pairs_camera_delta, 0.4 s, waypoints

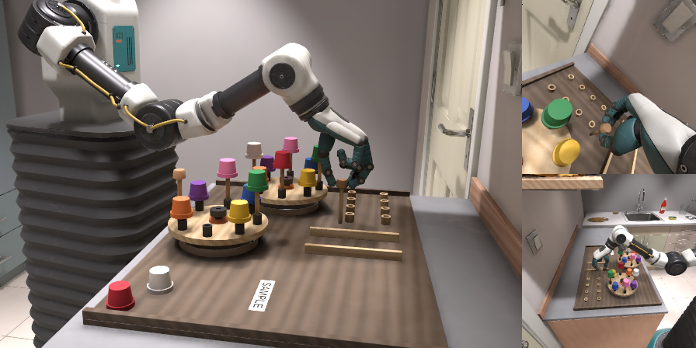R 147 11 943, 0 96 27, 100 1 -2, 19, tips 15 29 124, 24 62 126, 6 64 125, -10 40 66, -21 39 59. Base. Camera 350, 0 -96 -26

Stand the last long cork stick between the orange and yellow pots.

position x=+0 y=+0 z=+0 grip=-7 thumb thumb_x=+0 thumb_y=+0 thumb_z=+0 index index_x=+0 index_y=-4 index_z=-1 middle middle_x=+0 middle_y=-8 middle_z=+0 ring ring_x=+0 ring_y=+0 ring_z=+0 little little_x=+0 little_y=+0 little_z=+0 | base forward=+0 left=+0 turn_left=+0.0
